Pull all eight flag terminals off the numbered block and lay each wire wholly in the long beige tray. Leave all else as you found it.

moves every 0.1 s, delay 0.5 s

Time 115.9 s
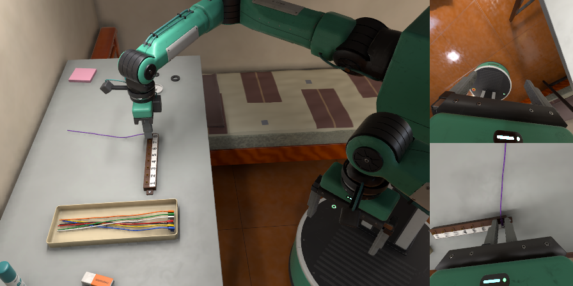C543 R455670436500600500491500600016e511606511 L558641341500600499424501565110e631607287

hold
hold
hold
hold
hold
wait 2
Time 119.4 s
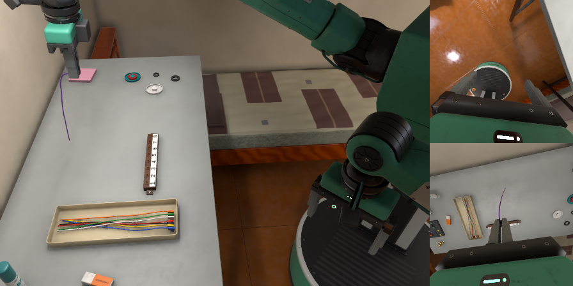C543 R425608411492600500491499600005e502566466 L558641341500600499424501565110e631607287

R506501455
R505503461
R505506468
R505509476e499517474
R511514485500500500500
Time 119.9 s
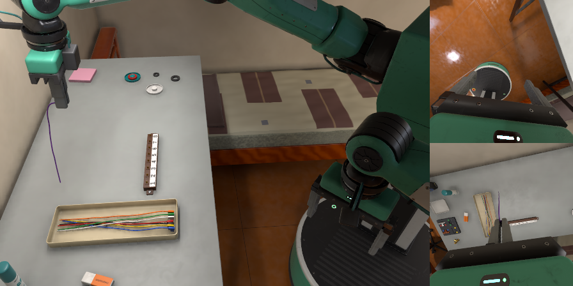C543 R428608383492600500491500600005e502565442 L558641341500600499424501565110e631607287

R518519492500500499500
R532521499
R544523503500500498500
R551524506500500497500
R552526507500500496500
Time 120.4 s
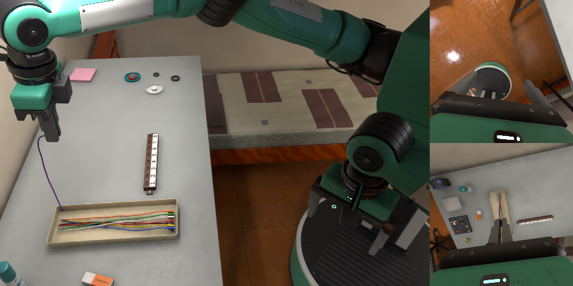C543 R429612365492600499491500600005e502570429 L558641341500600499424501565110e631607287

R551530509500500496500
R547533511500500497500
R543537513500500497500
R538541513e494515518
R531547512500500498500
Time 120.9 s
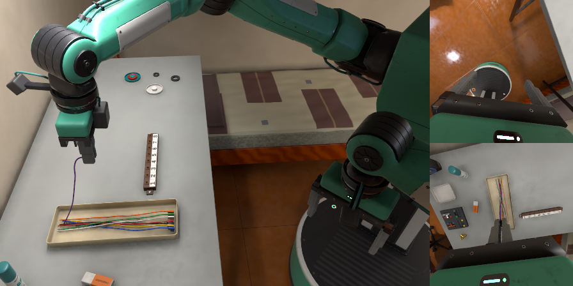C543 R449624366494600500491500600005e501567447 L558641341500600499424501565110e631607287

R523549510500500498500
R515550507e497507495
R508547505e497506489
R503538502
R502529502
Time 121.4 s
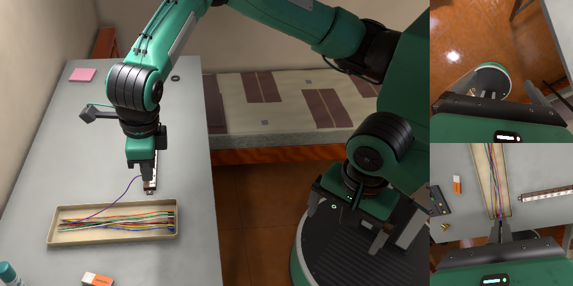C543 R471644372498600500491500600005e499572460 L558641341500600499424501565110e631607287

R501515501
R501505500
hold
R502499500
hold
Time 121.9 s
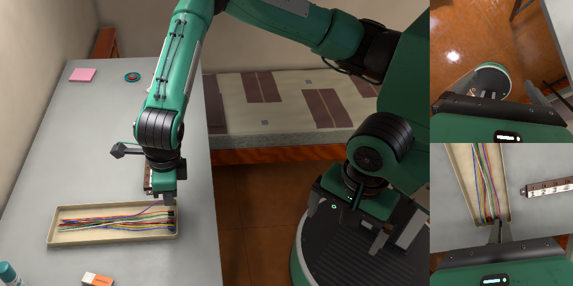C543 R476668374500600500491500600005e497577457 L558641341500600499424501565110e631607287

hold
hold
hold
R501499500500500500510
R501499500500500500507
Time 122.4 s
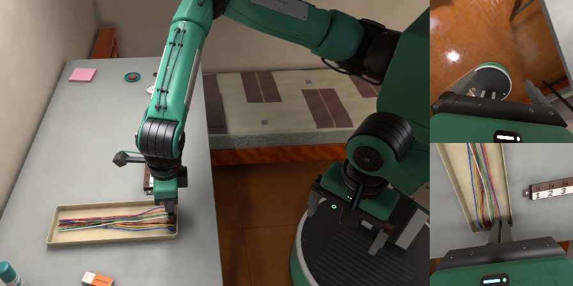C543 R476671374500600500491500600005e497577457 L558641341500600499424501565110e631607287

R501498500
R501492501
R501485500
R501473500
R499461499500500500540
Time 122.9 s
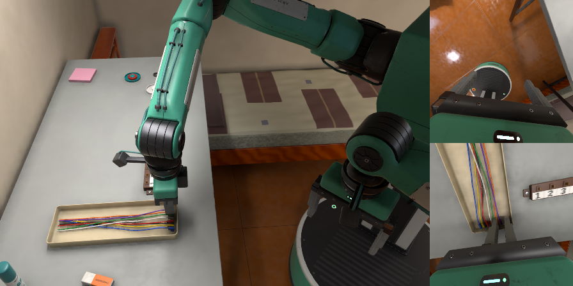C543 R476671374500600500491500600012e497577457 L558641341500600499424501565110e631607287

R497452500500500500540
R494448499500500500540
R491447499500500500540
R489449499501500500540
R488450499501500500525
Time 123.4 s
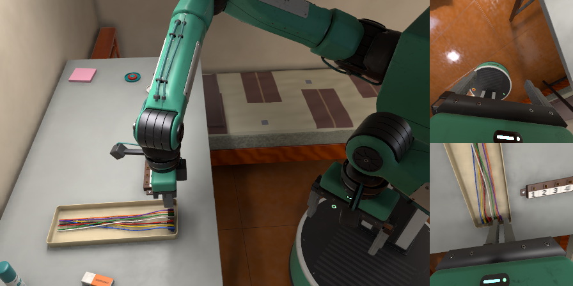C543 R475661374500600500491500600024e498574459 L558641341500600499424501565110e631607287

R487453498e504490493
R489462499
R491472500
R496485500
hold
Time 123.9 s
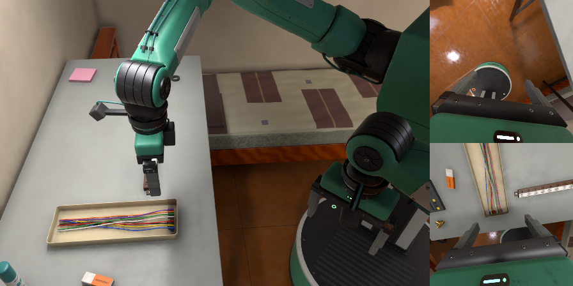C543 R470635374500600500491500600110e502565460 L558641341500600499424501565110e631607287

hold
hold
hold
hold
hold
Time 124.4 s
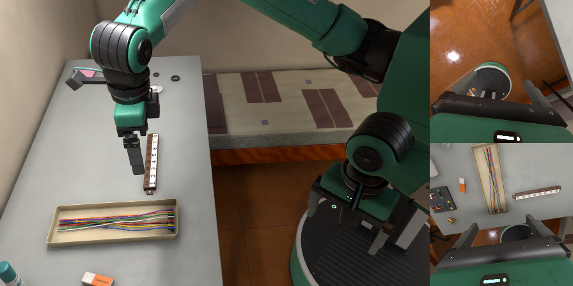C543 R466623373500600500491500600110e503562459 L558641341500600499424501565110e631607287

hold
hold
hold
hold
hold
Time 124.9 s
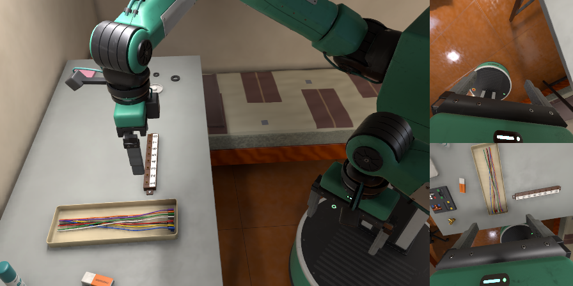C543 R466623373500600501491500600110e503562459 L558641341500600499424501565110e631607287

hold
hold
hold
hold
hold
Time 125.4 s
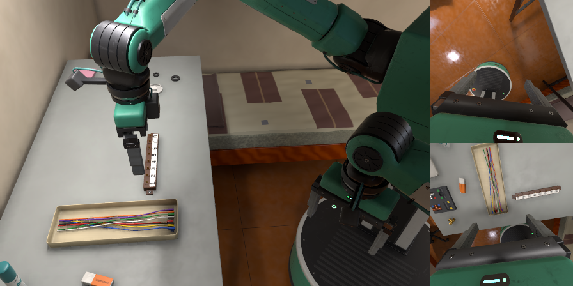C543 R466623373500600501491500600110e503562459 L558641341500600499424501565110e631607287

done
